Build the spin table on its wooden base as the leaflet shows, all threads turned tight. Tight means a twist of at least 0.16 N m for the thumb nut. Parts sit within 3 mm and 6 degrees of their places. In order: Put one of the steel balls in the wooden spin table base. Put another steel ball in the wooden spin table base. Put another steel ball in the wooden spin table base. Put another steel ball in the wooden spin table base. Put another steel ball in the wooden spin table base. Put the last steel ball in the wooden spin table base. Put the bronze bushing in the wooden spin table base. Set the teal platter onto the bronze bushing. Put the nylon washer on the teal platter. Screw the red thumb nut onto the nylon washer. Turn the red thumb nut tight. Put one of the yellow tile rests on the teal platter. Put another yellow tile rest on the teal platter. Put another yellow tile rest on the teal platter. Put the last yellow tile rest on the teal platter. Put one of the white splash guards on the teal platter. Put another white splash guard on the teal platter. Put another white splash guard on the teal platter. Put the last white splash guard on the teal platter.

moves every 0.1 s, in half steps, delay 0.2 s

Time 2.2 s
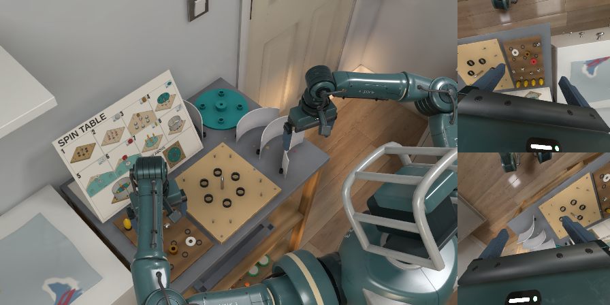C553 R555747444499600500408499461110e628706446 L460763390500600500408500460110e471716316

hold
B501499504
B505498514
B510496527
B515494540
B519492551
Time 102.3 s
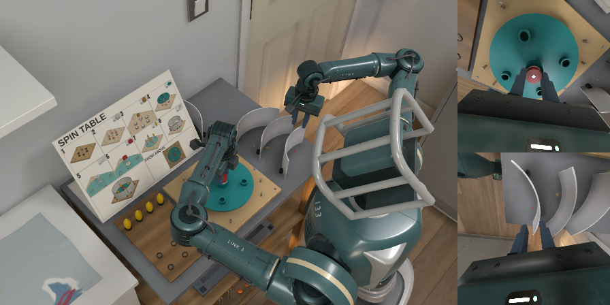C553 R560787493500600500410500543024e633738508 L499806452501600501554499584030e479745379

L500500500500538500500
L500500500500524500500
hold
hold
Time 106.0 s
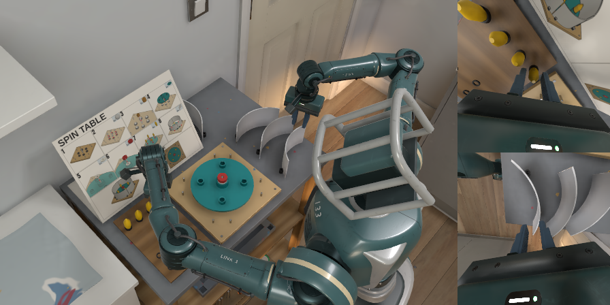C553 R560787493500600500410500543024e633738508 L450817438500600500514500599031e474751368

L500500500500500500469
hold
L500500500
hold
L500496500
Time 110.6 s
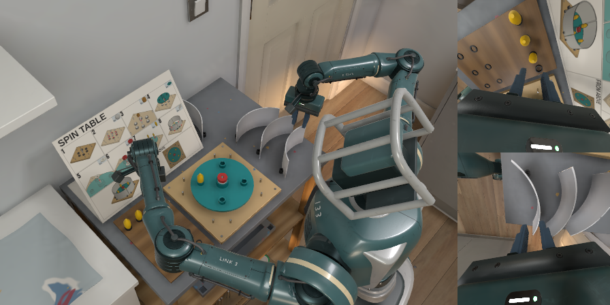C553 R560787493500600500410500543024e633738508 L446804432500600500485500599031e472744363

L496506498
hold
hold
L501522502
L500542500
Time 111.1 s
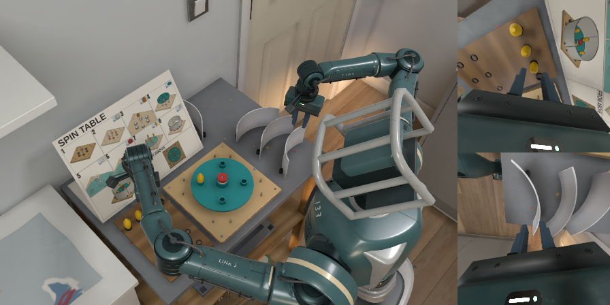C553 R560787493500600500410500543024e633738508 L443807431500600500485500599031e472746362

L500546500
L500538500
L501522502
hold
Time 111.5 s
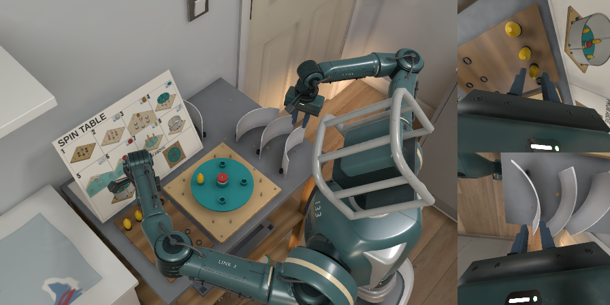C553 R560787493500600500410500543024e633738508 L443814431500600500485500599031e472750362

L500500500
L500498500500500500469
hold
L500500500
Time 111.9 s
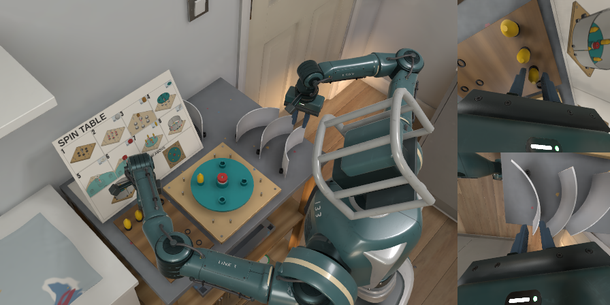C553 R560787493500600500410500543024e633738508 L443817431500600500485500599031e472751362

hold
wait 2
L500496500
L500478500
L506460501
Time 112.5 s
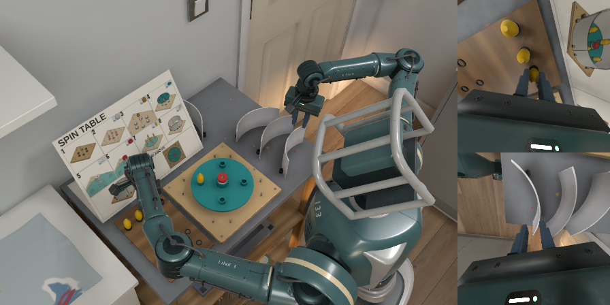C553 R560787493500600500410500543024e633738508 L443817431500600500485500599018e472751362

Re500500500 L536456501e496470486
L569462504e495470477
L588474504e496480482
L598484505e498488485
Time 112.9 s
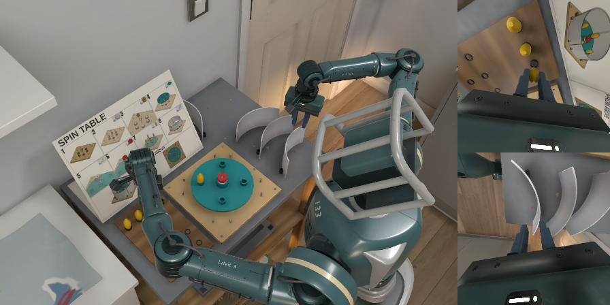C553 R560787493500600500410500543024e633738508 L446810431500600500485500599018e471747361

L600488506e500490496
L598486505e501490502
L599486507e503492508
L598488505e505488516
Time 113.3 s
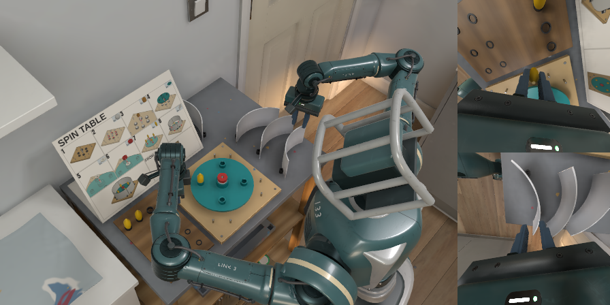C553 R560787493500600500410500543024e633738508 L467805433500600500485500599018e471743358

L593492506
L584494506
L561498504
L539502502
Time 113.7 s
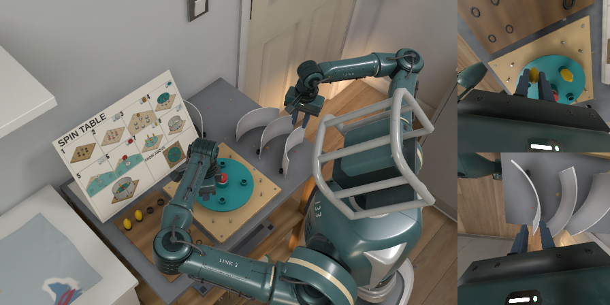C553 R560787493500600500410500543024e633738508 L489803434500600500485500599018e472741361

L520504502
hold
hold
hold
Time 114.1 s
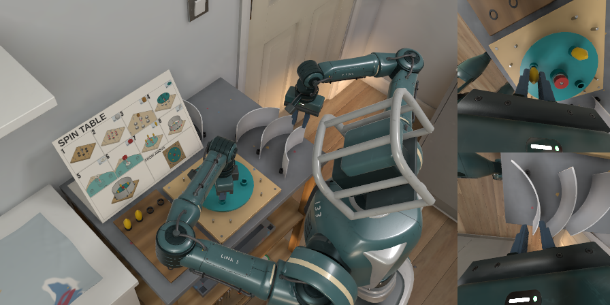C553 R560787493500600500410500543024e633738508 L499802435501600500485500599018e473741364

L499508498
L500518500500498500500
L500524500500484500500
L500524500500474500500
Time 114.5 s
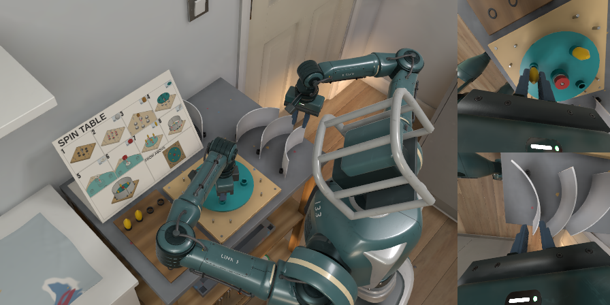C553 R560787493500600500410500543024e633738508 L499804435501600500485500599018e473742364

L500516500500482500500
hold
L500500500500498500500
hold
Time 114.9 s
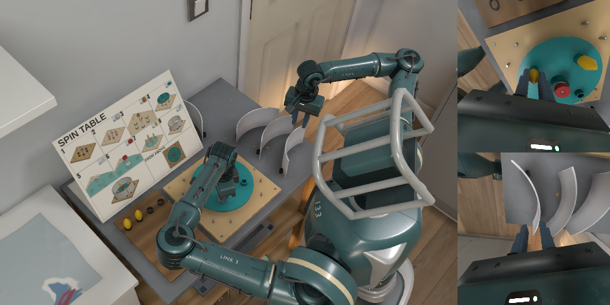C553 R560787493500600500410500543024e633738508 L499808435501600500472500596018e473744365

hold
L500502500500500500513
hold
L500500500
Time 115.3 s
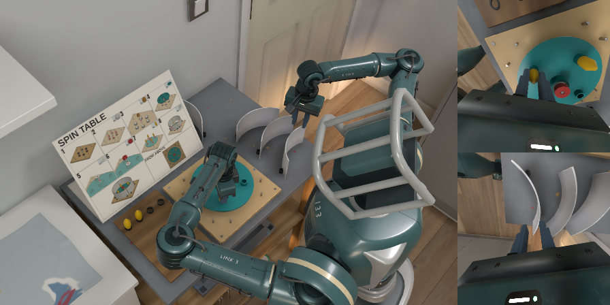C553 R560787493500600500410500543024e633738508 L499808435501600500472500596019e473744365

hold
L500496500
L500478500
L494460499
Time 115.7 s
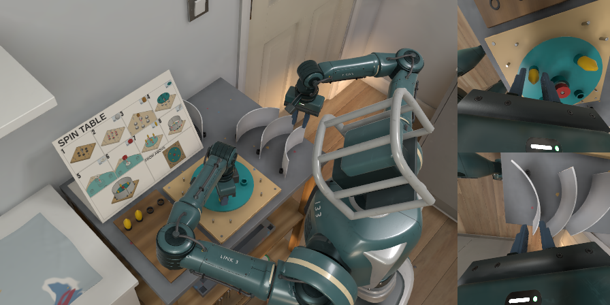C553 R560787493500600500410500543024e633738508 L499808435501600500471500596031e473744365

L472456496e497472483
L445462492
L423482487
L408502484
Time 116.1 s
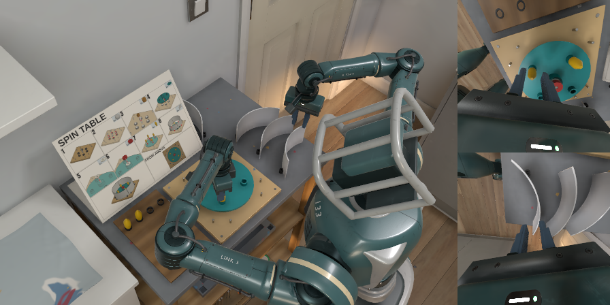C553 R560787493500600500410500543024e633738508 L495800434501600500472500596031e473740363

L402512483
L404514482
L405514484
L403512485e498502489
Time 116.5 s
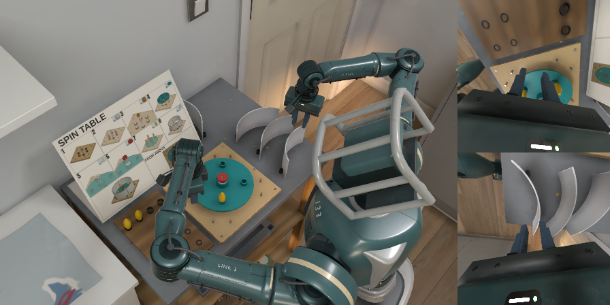C553 R560787493500600500410500543024e633738508 L474800430501600500471500596031e471741356

L403512485
L403512485
L411514485
L421514486
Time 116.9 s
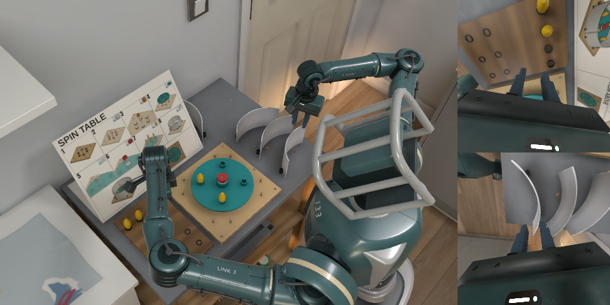C553 R560787493500600500410500543024e633738508 L452803427500600500471500596031e470743354

L440514490
L464512494
L482508497
hold
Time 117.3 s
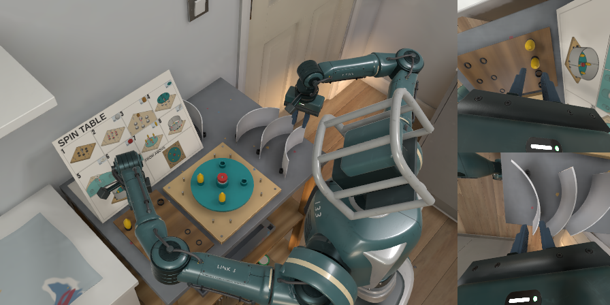C553 R560787493500600500410500543024e633738508 L437806423500600500472500596031e470746357

hold
hold
L500522500
L500544500
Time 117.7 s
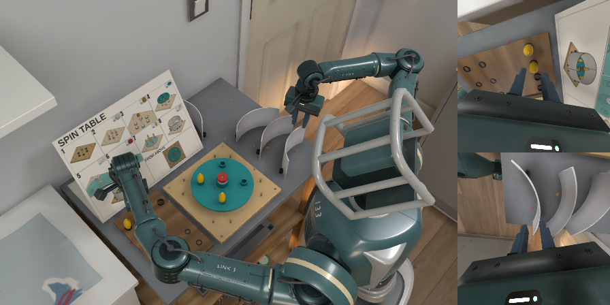C553 R560787493500600500410500543024e633738508 L435807423500600500472500596031e471746357

L501548502
L501538502
L500522500
hold
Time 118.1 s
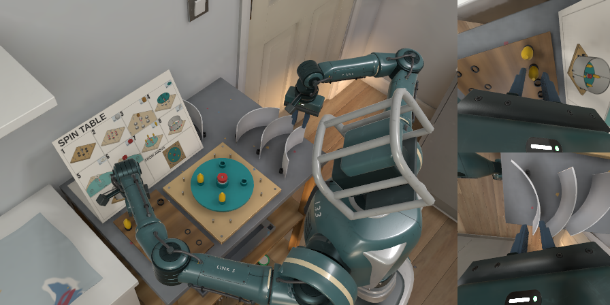C553 R560787493500600500410500543024e633738508 L435815423500600500472500596031e471750358

hold
L500498500500500500469
hold
hold
hold
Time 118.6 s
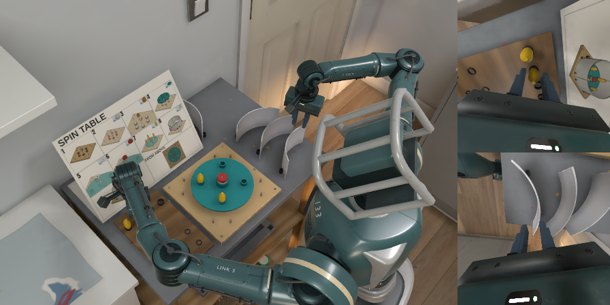C553 R560787493500600500410500543024e633738508 L435817423500600500472500596029e471752358

L500496500
L500478500e499482498
L502452499
L504424502
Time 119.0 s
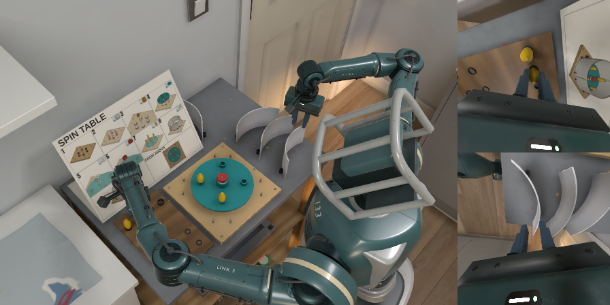C553 R560787493500600500410500543024e633738508 L435817423500600500472500596019e471751358

L511410507
L533418522
L556436541e508464521
L573464553e511474529
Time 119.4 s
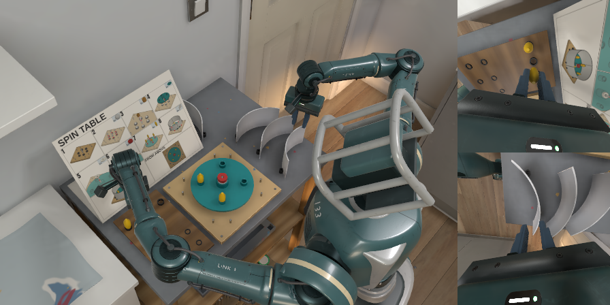C553 R560787493500600500410500543024e633738508 L436801424500600500471500596019e471744357

L581488558e512488535
L585500560e514496541
L586500562
L587500561
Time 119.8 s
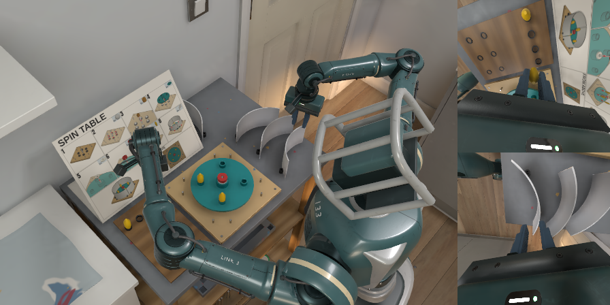C553 R560787493500600500410500543024e633738508 L451792435500600500471500596019e473738363

L586502559
L585502560
L585500560e534494554
L586500562e541494562
